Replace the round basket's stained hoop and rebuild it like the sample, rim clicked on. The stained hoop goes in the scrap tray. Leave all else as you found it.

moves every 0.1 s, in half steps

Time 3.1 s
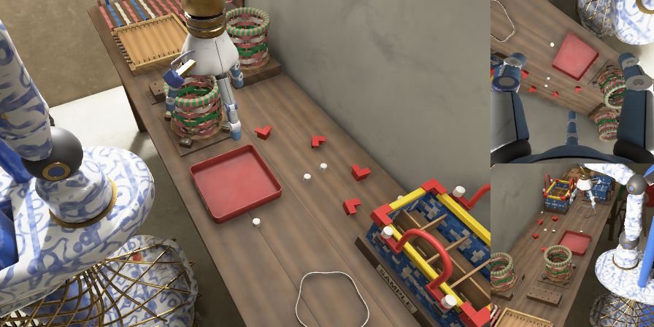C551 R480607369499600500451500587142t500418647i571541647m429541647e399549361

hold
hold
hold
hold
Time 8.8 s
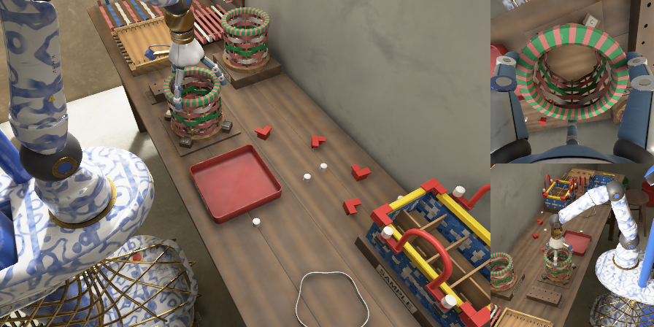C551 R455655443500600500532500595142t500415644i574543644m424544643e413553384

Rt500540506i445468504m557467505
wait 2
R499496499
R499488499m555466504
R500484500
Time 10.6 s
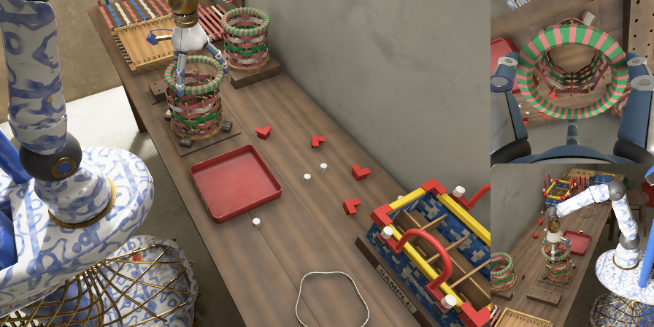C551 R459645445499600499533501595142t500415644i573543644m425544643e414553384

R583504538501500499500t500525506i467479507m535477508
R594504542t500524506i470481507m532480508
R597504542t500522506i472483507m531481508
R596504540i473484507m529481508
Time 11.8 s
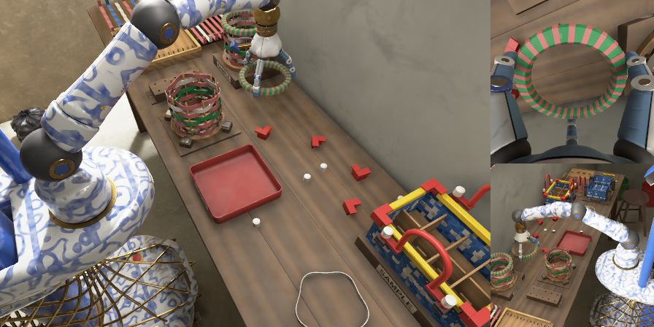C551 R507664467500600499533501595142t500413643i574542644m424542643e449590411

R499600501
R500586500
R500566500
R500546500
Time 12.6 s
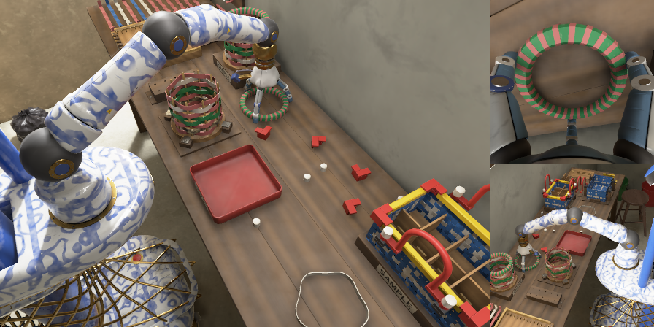C551 R507690467501600500533500595142t500413643i574542644m424543643e452598413

hold
R500500500t499516505i484490506m518488507
Rt500505502i495497503m506496503
Rt500499500i501500500m499500500
R500496500t500498499i501500499m499500499
R500484500t500498499i501500499m499501499
R500468500t500498498i501501498m499501498
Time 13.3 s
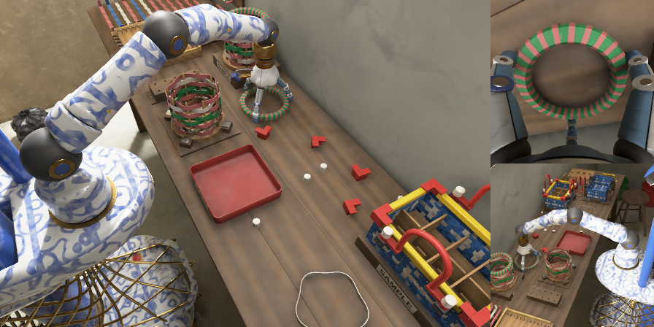C551 R507689467501600500533500595142t500411642i576543643m422544642e452597413

R499448499t500494495i505503496m495503496
R500428500t500493495i507505494m494504495
R500412500i506504496m496503497
R499404499t500498499
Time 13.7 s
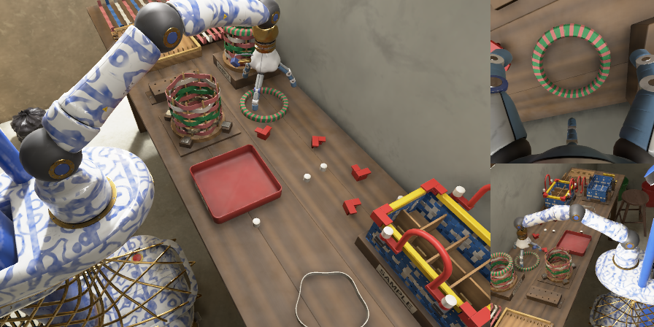C551 R507674467501600500533500595142t500404637i582547638m417547638e450591411

R499400499
R494402497500500500500
R478410490500496500500
R457420482500492500500
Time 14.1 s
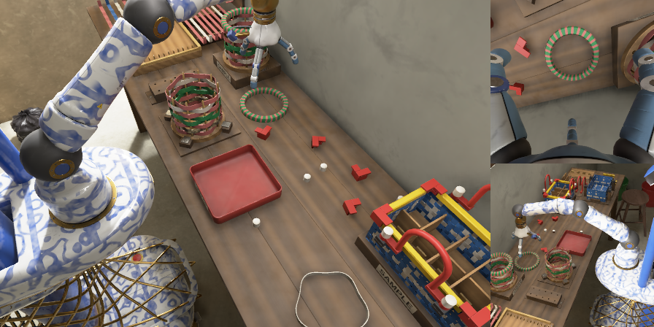C551 R505653466501600500531499595142t500404637i583547638m417547638e446584408

R434448471500488500500
R417478462499486501500
R410492460499484501500
R409498461499482501500
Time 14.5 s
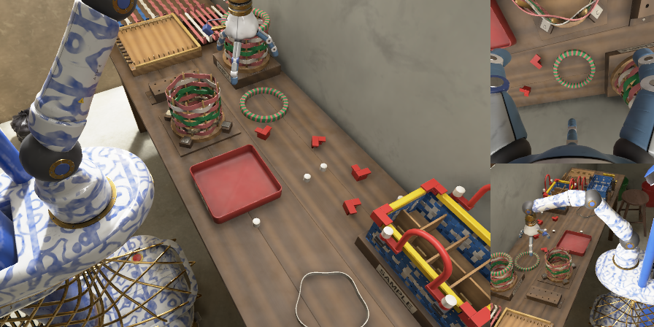C551 R488645458502600501521499598142t500404637i583547638m417548638e433567398

R407500460499482501500
R409500458499484501500
R412500459499484501500
R417502462499484501500
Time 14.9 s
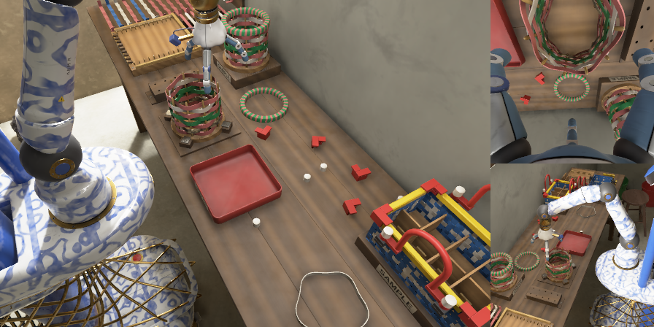C551 R468645449502600501508499600142t500404637i583547638m417548638e420556387

R434500471499488501500
R454500482499492501500
R479500492
R494500497
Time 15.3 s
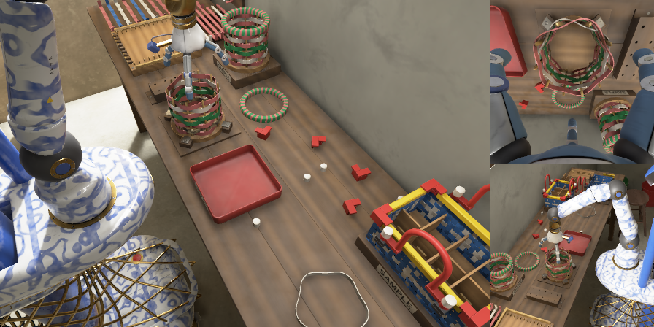C551 R457645444502600501502499600142t500404637i583547638m417548638e413553382

hold
hold
R503516500501500501500
R504532502
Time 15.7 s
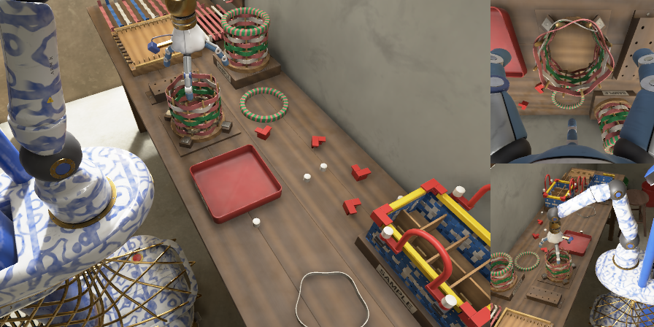C551 R457647444501600501502499600142t500404637i583547638m417548638e413553382

R503540500
R501544499
R500536500
R500522500
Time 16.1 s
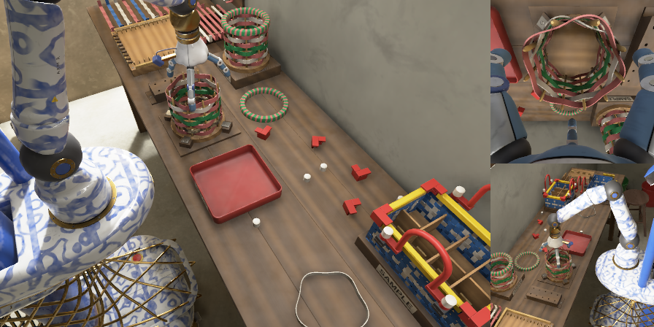C551 R458656444501600501502499600142t500404637i583547638m417548638e416554385

R500510500
hold
hold
Rt500503502i498499501m502499501
Rt500508506i493497505m507496505
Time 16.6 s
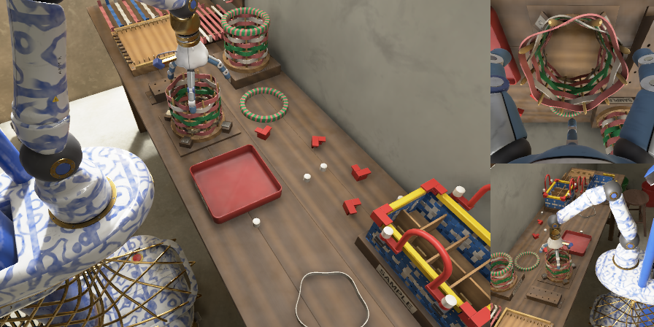C551 R458657445501600501502499600142t500404638i583547638m417547638e416554385

Rt500512507i490495507m509495507
Rt500511507i491495507m509495507
Rt500510504i491495505m509495505
Rt500504502i501501500m510494503
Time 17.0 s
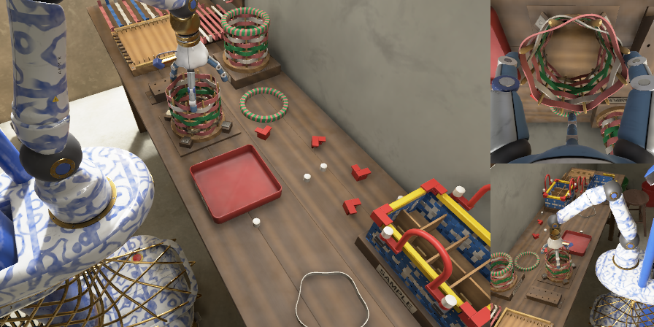C551 R458657444501600501502499600142t500415645i575543644m427542645e416554385

Rt500494497i502501499m510495502
Rm510494501
Rt500494497m510494500
Rm510494499
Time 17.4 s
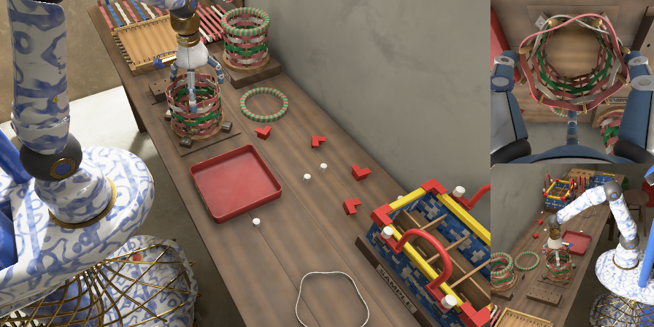C551 R458657445501600501502499600142t500410642i577544643m439535647e416554385

Rm509495499
Rm510495500
Rt500519508i483490507m515492502
Rt500533510i465480509m531482498
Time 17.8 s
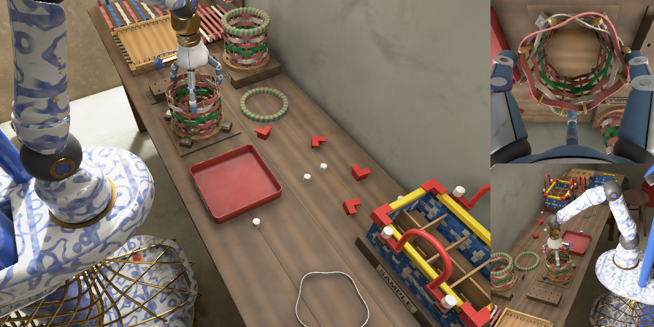C551 R458657445501600501502499600142t500412643i576544644m445531646e417555385

Rt500543509i450471507m544475492
Rt500538506i451471506m545475491
Ri451471505m545475490
hold
Ri452471506
Rm546476490
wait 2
R500498500
R501496501
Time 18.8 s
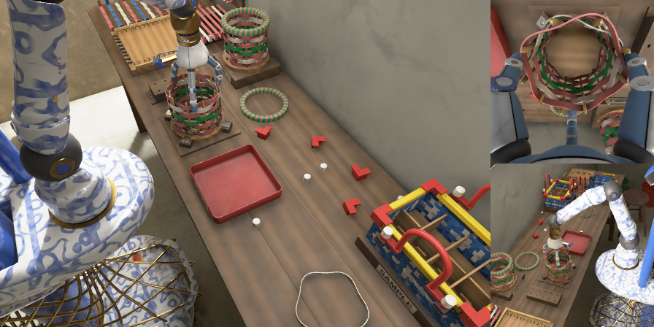C551 R458657444501600500501500600136t500419647i573544644m446530647e417555385

R503492500503500500500t500535505i451470505m547477490
R503490500
hold
R501494501
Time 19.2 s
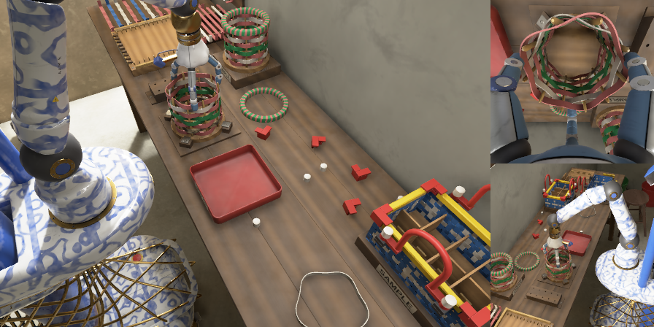C551 R458656444501600501501499600136t500419646i574543644m446530647e416554385

Rm547479490
hold
hold
R501494501500500500500
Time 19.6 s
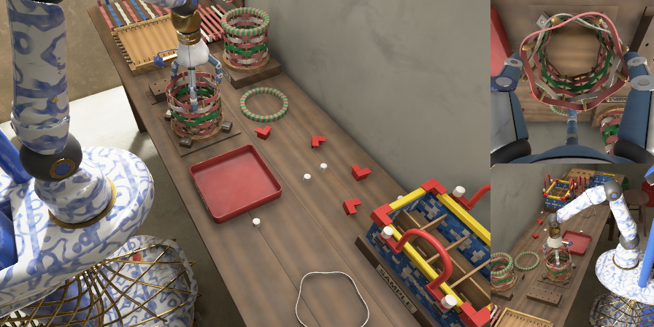C551 R458655444501600501501499600136t500419646i574543644m447531647e416554385

R500490500497500500500
R500484500497500500500t500534506i449472506
R500478500
R499474499
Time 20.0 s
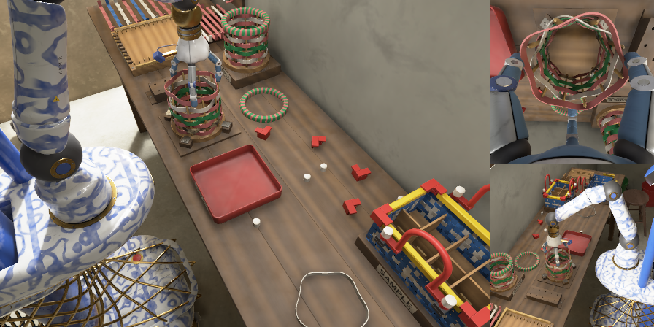C551 R458653444500600498501502600136t500419647i574544644m447531647e417555385

R499470499
R499462499m548479489
R500462500
R499480499
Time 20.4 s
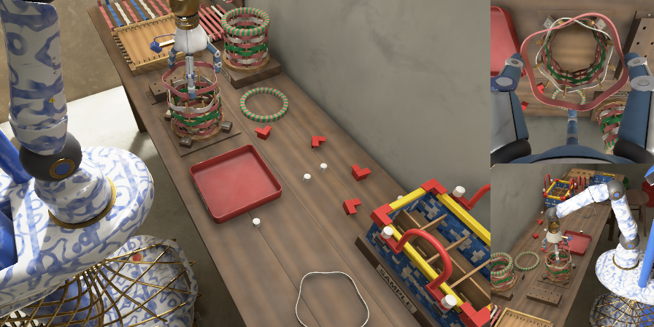C551 R458646444500600499501501600136t500419647i574544644m446531647e414553383

R500500500
R500506500
Ri448471505m548480489
R504502502t499530505i451472506m545482492
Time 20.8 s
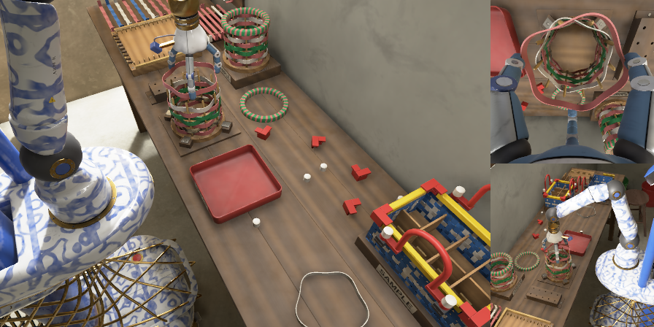C551 R458646444500600499501501600136t500419647i574544644m446531647e414553383

R521500508t499526505i456475507m541485494
R544500516t499523505i459477508m538487495
R572500529501500499500t499521505i461479508m536488496
R591502539t499520505i463480508m534489497
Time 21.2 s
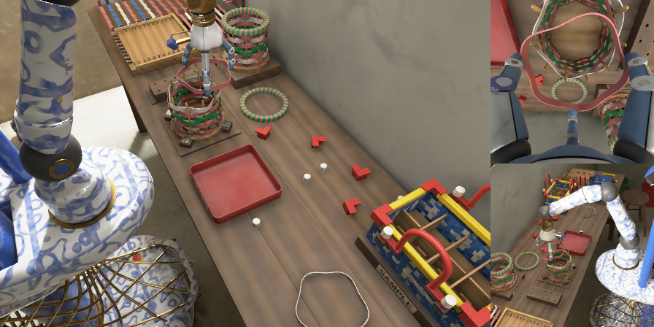C551 R470646450500600500501500600137t500419647i574544644m447532647e421556388

R597502542t499518504i464481508m533490497e558544553
R601500543m532490497
R600500545503500497500t499517505i465481509m531490498
R600504542i465482509m531491498
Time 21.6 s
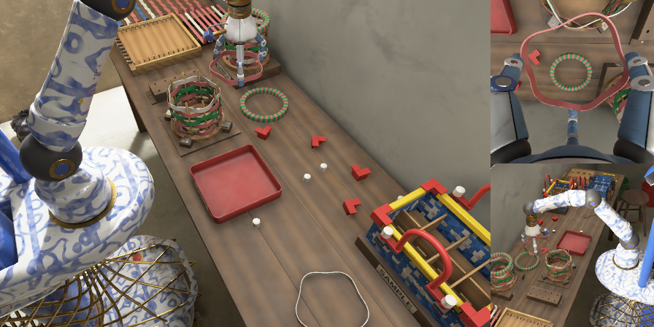C551 R492647459500600500501500600138t500419646i575544644m447532647e435568399

R597518542502500496500t499516505
R589536539t499516504m530491498
R565566527t499515504
R542592516
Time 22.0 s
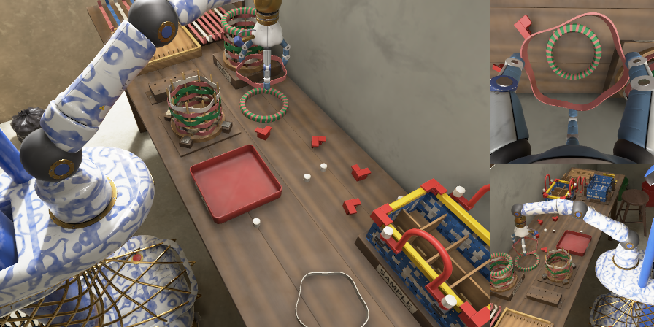C551 R509658466501600500501500600138t500419647i575544644m447533647e449588409

R521604508
R506606503
R500594500
R500574500
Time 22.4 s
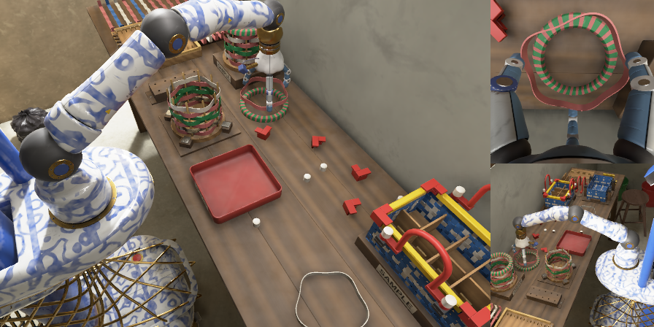C551 R511678467502600500501500600138t500419647i575544644m447533647e452595412

R500552500
R499532501t499514504i464483509
R499514501
R500502500
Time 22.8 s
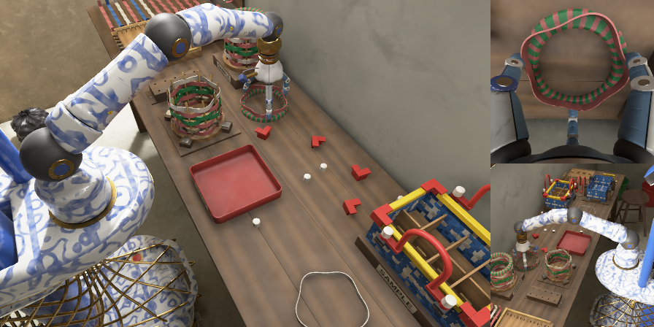C551 R510686467502600501501499600138t500419647i575545644m447533647e453598412

hold
Rt499513504i463482509m530491498
hold
R500500500
R500502500t500510503i472487508m522491500
Rt500503501i491496504m508498501
Rt500499500i501500500m500501500
Rt500499500i502501499m500501500
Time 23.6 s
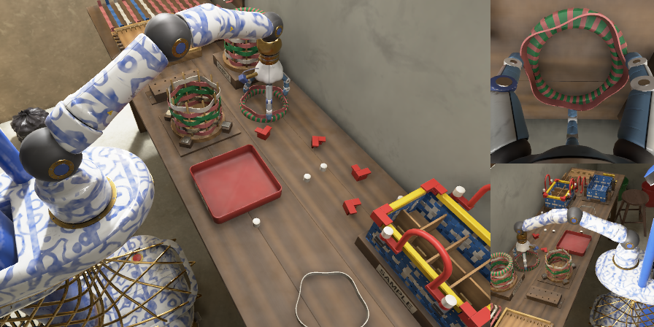C551 R511686467502600501501499600141t500417646i576545643m445533647e453598412

R500498500t500499500i502501499m499502500
R500486500t500498499i501501498m499502500
R500470500t500495497i504502496m493504500
R499450499t500491494i509505492m483509498
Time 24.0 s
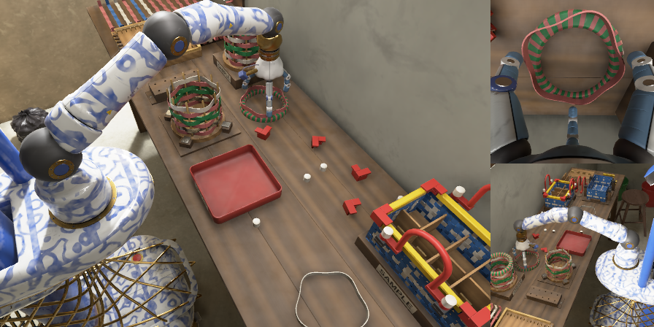C551 R511681467502600501501499600142t500413644i579547641m441536648e453597412

R499432499t500487492i514507490m474513491
R500416500t500492494i510505493
R499406499t500496497i504501497
R494402497500502500500i499499501m495503496
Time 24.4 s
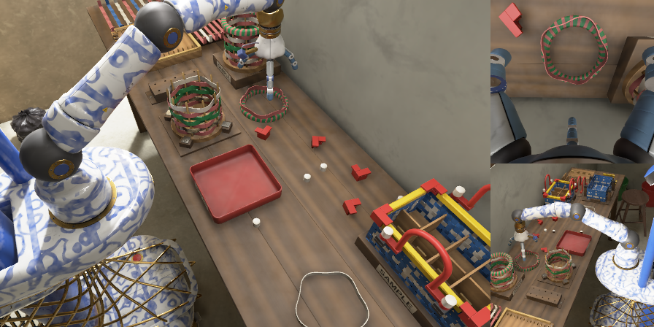C551 R510662467502600501501499600142t500404638i589552633m418547639e451591410

R485404492500506500500i497498502
R463420482500514500500i496498503
R441438473499520501500i495497503
R423462465500526503500i496497503
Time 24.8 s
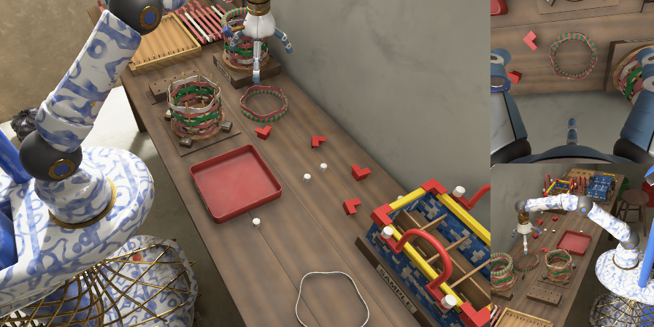C551 R501646462503600501513499599142t500404638i585549636m417548638e443579405

R414484462500530503500
R410496460499530501500i499499501
R409500458499530501500
R410500457500530503500
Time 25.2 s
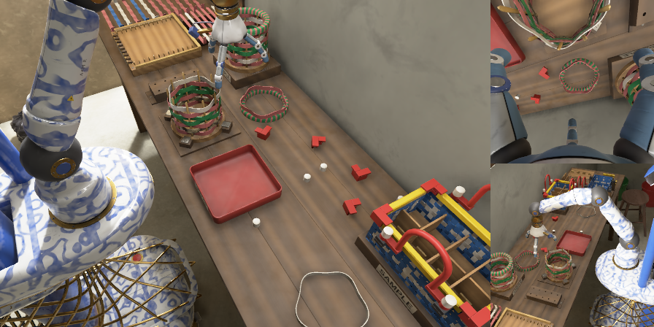C551 R483645455503600500533499594142t500404638i583548637m417548638e428563396

R410500457500532503500
R410500460497530503500
R416500463497528503500
R436500471500522503500
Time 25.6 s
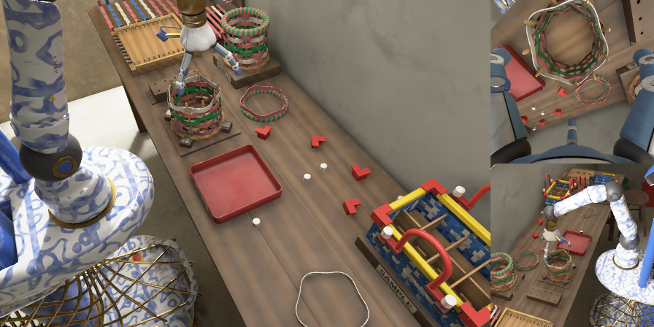C551 R462645444502600500556499583142t500404638i583548637m417548638e414554386

R457500482500516503500
R479502492
R493500498
R500500500
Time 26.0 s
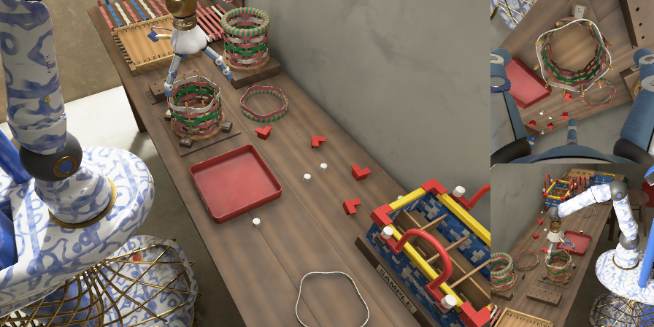C551 R458645443501600499560500580142t500404638i583548637m417548638e411552382

hold
R500504500
R500520500501500501500
R501538499500500503500
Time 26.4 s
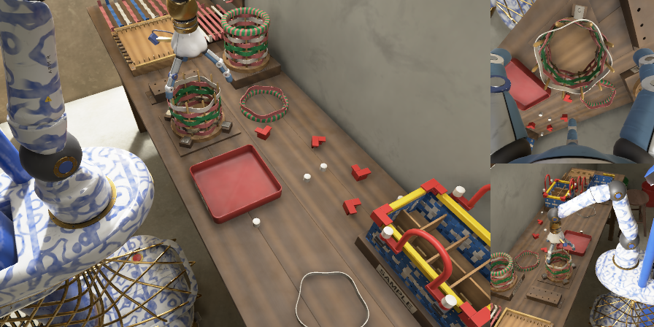C551 R458649443500600500560500580142t500404638i583548637m417548638e412553383

R501552499500500503500
R500556500
R500544500
R500530500
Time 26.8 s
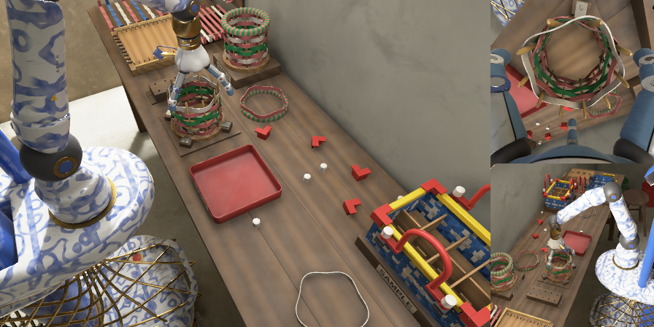C551 R458659443499600500560501580142t500404638i583548637m417548638e415555387

R500514500
hold
hold
Rt500506504i496498503m505497504
Rt500512507i491495507m510494507
